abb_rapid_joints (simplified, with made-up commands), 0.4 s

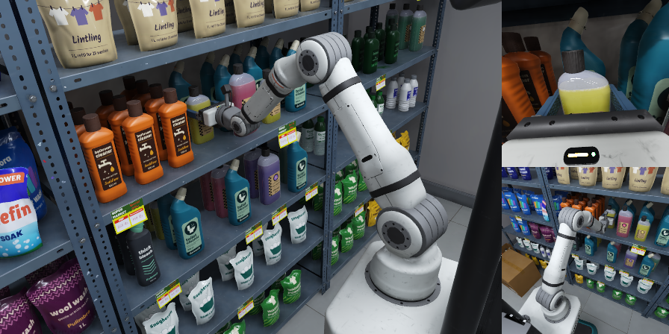R joints 14 34 101 -8 -44 6, 809 -161 469, 99 -14 -1, -14 -99 0, 86. Torso joints 592. Base. Camera -80 721 921, 54 -69 -49, -81 -58 -6
MoveAbsJ [13.7,33.6,100.7,-7.9,-44.2,5.6], v10, fine, tool0;
g_MoveTo 85.6;
Set_torso [591.8];
Set_base [0.0,0.0,0.0];

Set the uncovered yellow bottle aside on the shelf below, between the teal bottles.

MoveAbsJ [13.7,33.0,100.6,-8.0,-43.5,5.7], v20, fine, tool0;
g_MoveTo 73.5;
Set_base [0.1,0.0,0.0];
